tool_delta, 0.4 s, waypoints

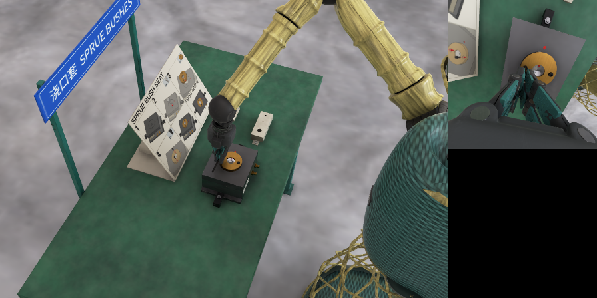R 20 1341 1043, 0 100 1, 93 1 -38, 4. Camera 1477, 2 78 62, 100 -2 0

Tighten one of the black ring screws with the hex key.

R506514501500500403496
